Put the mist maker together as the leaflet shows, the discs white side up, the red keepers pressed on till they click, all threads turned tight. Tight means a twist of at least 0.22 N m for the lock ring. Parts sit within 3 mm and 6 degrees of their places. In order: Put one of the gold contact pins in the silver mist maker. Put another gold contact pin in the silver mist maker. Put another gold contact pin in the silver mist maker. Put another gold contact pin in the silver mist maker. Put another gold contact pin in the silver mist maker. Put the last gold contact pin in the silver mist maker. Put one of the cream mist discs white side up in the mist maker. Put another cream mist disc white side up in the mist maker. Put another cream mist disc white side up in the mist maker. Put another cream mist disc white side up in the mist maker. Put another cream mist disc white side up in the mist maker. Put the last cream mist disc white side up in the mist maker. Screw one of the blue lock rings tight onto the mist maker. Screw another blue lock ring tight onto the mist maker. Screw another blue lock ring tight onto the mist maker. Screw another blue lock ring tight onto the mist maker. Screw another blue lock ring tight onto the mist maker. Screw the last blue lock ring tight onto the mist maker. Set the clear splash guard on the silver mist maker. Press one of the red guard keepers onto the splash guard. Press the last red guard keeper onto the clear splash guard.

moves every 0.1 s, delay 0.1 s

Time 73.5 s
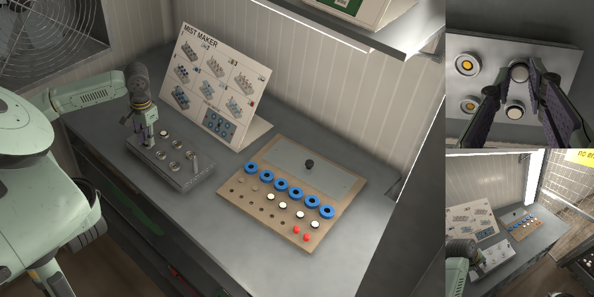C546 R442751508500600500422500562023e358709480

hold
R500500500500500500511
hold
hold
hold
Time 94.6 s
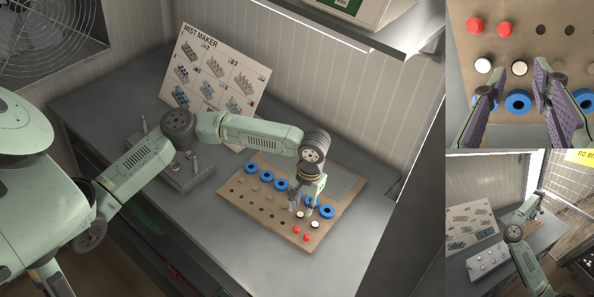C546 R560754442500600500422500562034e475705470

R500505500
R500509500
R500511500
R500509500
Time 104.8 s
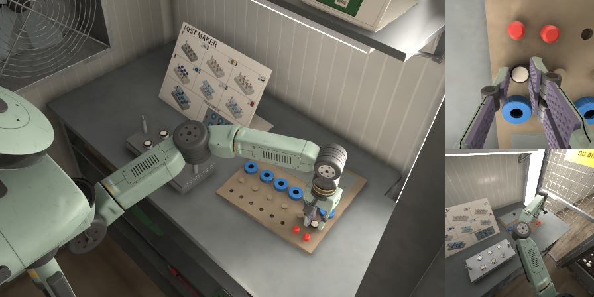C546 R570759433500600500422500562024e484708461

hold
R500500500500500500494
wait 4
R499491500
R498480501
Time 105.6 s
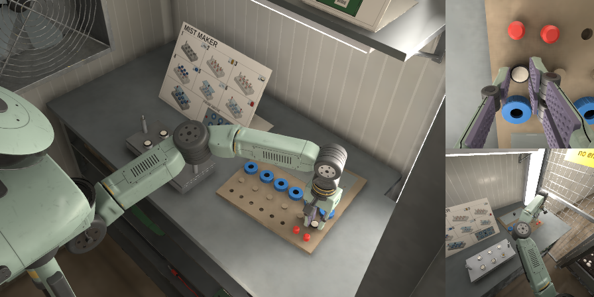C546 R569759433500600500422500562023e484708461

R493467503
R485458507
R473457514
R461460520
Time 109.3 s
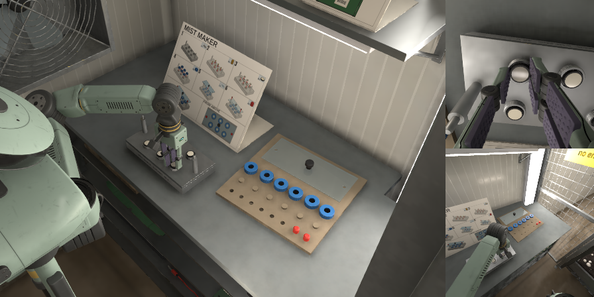C546 R466751484500600500422500562026e377705490

hold
R500498500
R500490500
R501479501500499500500
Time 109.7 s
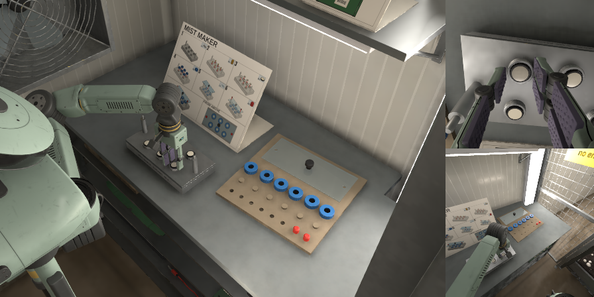C546 R466751484500600500422500562034e377705490

R503466501500495500500
R507459500500489500522
R516457500500478500500
R526465501500468501500
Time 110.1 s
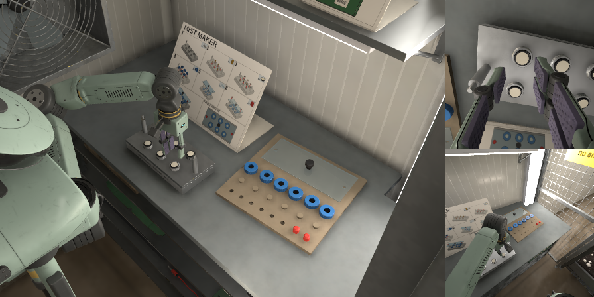C546 R468737484500600500415500553039e379699489

R537480502500462500500e538480502
R545493503500459500500e546497511
R551501504500456500500e551504513
R556504503500452500500e554500508
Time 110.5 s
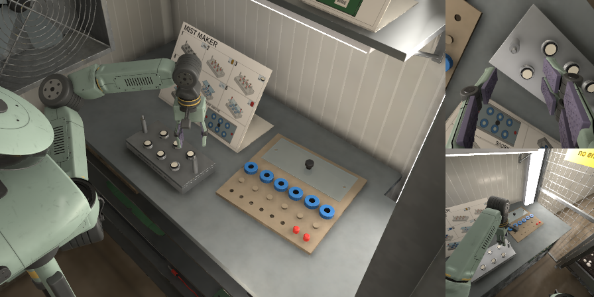C546 R483729485500600499400500501056e393690489

R556507502501451499500e553504506
R555511503501451499500e552504502
R554516504501451499500e551511502
R551521503501452499500e547510499
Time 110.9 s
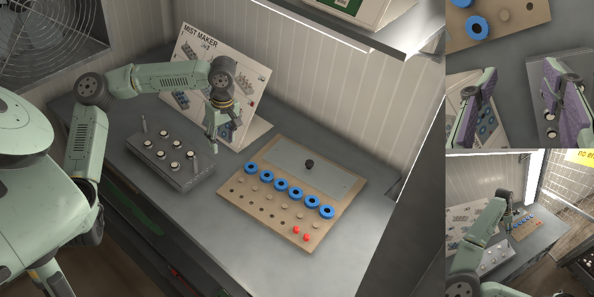C546 R506732486499600499422499438056e416691492

R545527502501456499500e539509498
R535531502501464499500
R526536502500474499500
R517537502500484499500
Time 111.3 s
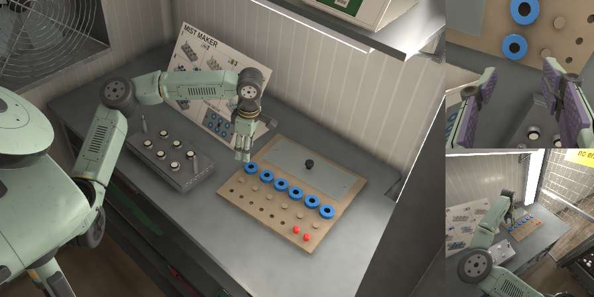C546 R523743487499600500468500405056e433695491

R508530502
R503522500
R500511500
hold
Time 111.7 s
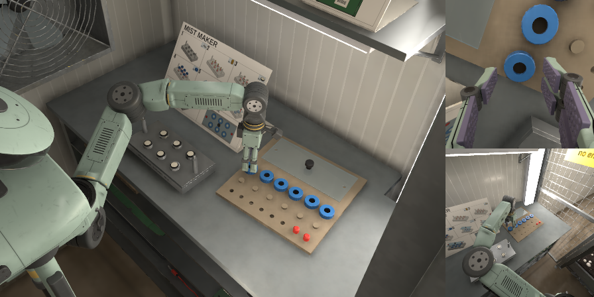C546 R526754488500600500477500403056e436699492

R500500500500500500500
hold
R500501500
R500506500
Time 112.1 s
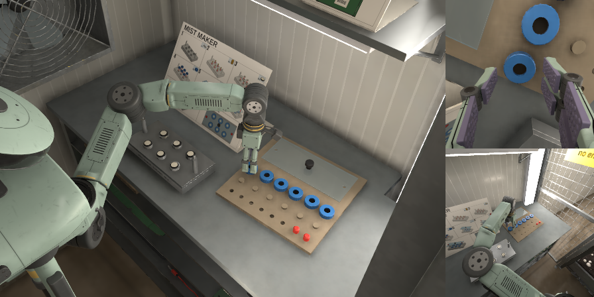C546 R526754488500600500477500403056e436700492

R500510500
R500512500
R500509500
R500507500
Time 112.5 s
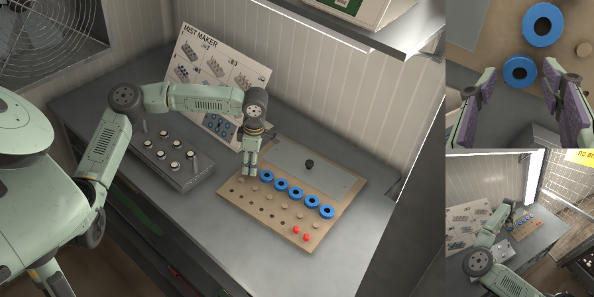C546 R526758488500600500477500403056e436701493

R500505500
hold
R500501500
R500501500500500500482
hold
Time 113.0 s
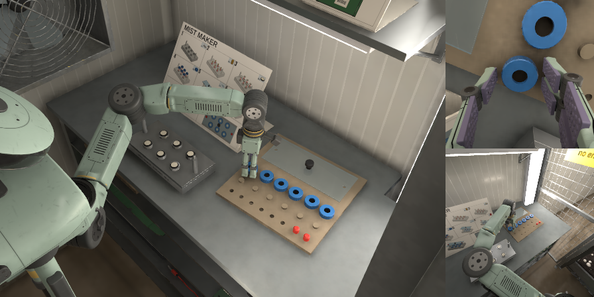C546 R526760488500600500477500403056e436702493

hold
hold
hold
hold
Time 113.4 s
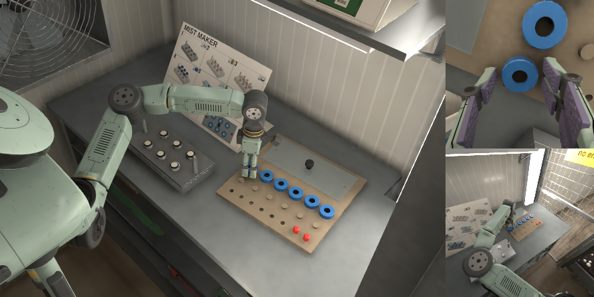C546 R526760488500600500477500403055e436702493

hold
hold
hold
R500500500500500500494
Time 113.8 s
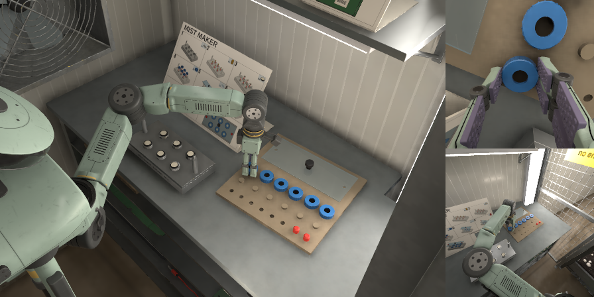C546 R526760488500600500477500403042e436702493

hold
hold
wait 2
R500491500
R499482501
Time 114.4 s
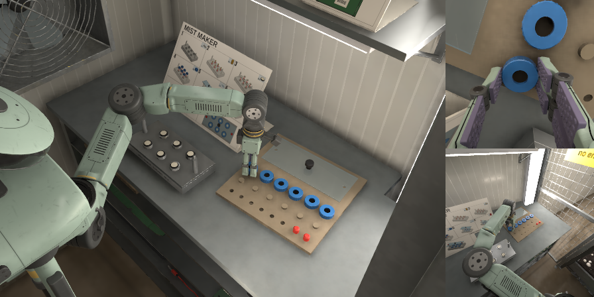C546 R526760488500600500477500403042e436702493

R495471502500497500500
R490465504500493500500
R481465509500480500500e484492501
R472470513500466500500e475492502
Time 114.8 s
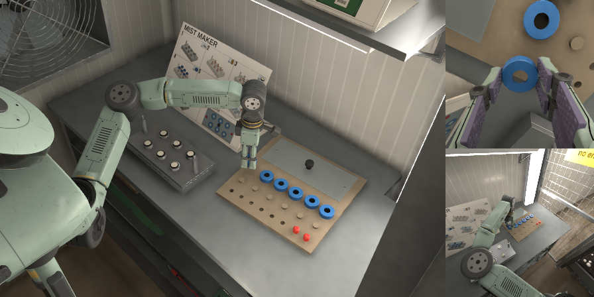C546 R524750489500600500481500402042e434698492

R466479516500455500500e468491502
R464484516500450501500e467494503
R462488517500447501500e465495502
R461492518499446501500e465501503
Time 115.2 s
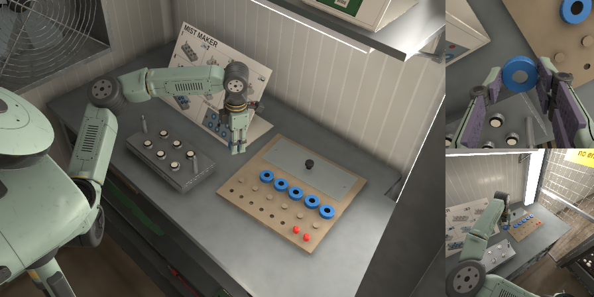C546 R511740494501600500538500407042e422695493

R461495518499447500500e464500501
R460497518500447500500e462494497
R461498518500447501500e464498497
R461499518500447501500e466501496
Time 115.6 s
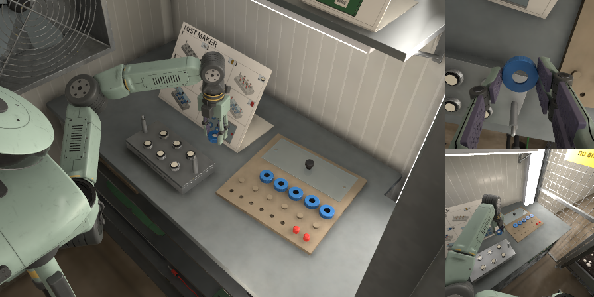C546 R495737502501600500591499459042e406693493

R461501518499447501500e466500494
R460500518500446500500e465502494
R460499518500446500500e466500492
R460501518500447501500e468498489
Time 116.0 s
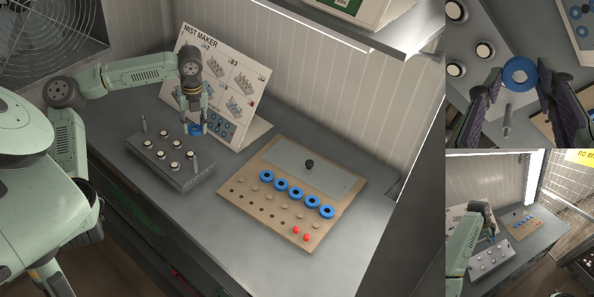C546 R479737509500600500595500532042e392694491

R460504518500447501500e469503491
R460508518500450500500e469505490
R463516517500462500500e471506490
R468524514500476501500
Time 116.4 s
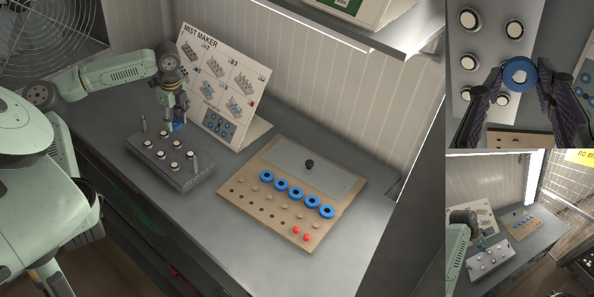C546 R463739516500600500549499587042e379695487

R481524509500489500500
R492520504
R499512501
hold
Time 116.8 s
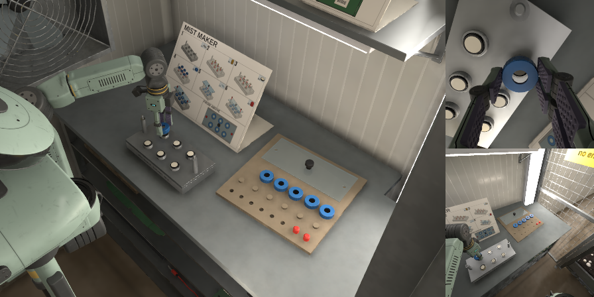C546 R454748520500600500528500596042e371698484

hold
hold
R500501499
R501502499
R501504500
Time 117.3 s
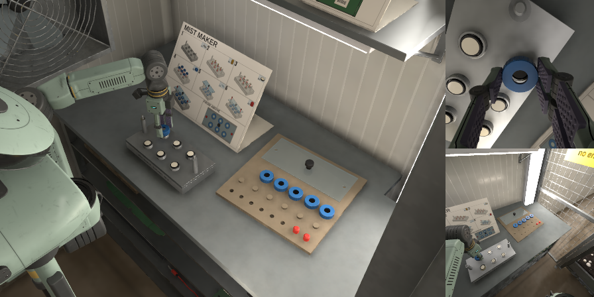C546 R454749520500600500528500596042e371699484

R500505500
R500506500
R500506500
hold
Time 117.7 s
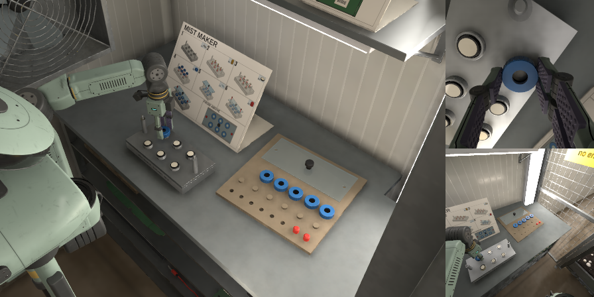C546 R454751520500600500528500596042e371699485

hold
R500501500500508500500
R500501500500518500500
R500501500500534500500
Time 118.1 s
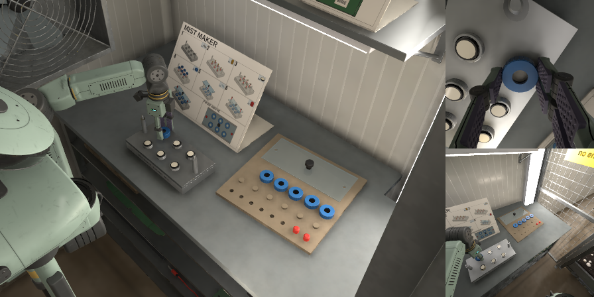C546 R454752520500600500535500594042e371700485

R500501500500548500500
R500501500500557500500
R500501500500557500500
R500501500500559500500
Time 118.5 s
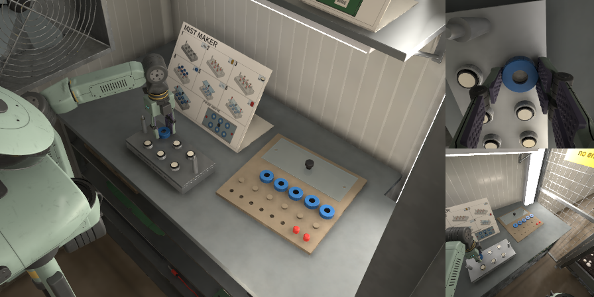C546 R454752520500600500585500552042e371705487

R500501500500558500500e501504502
R500501500500558500500
R501501500500558500500e501498500
R501501500500557500500e501498500
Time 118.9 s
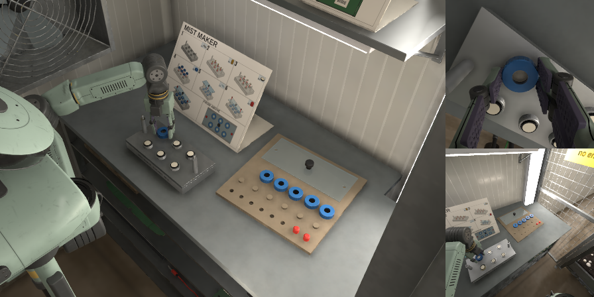C546 R454752520500600500596500473042e371708488

R501501500500557500500
R501501500500557500500e500503501
R501500499500558500500e501499500
R501500499500558500500
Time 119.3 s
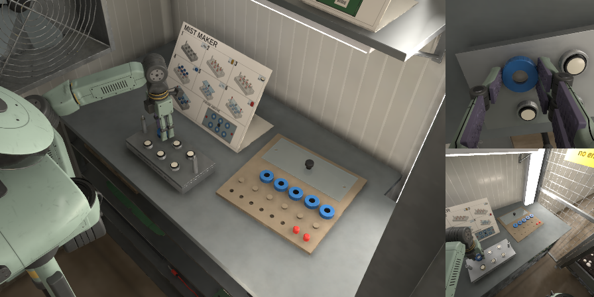C546 R454752520500600500548500412042e371709489

R501500499500557500500e500497499
R501500499500558500500
R501500499500557500500e500500500
R500500499500557500500e500497499
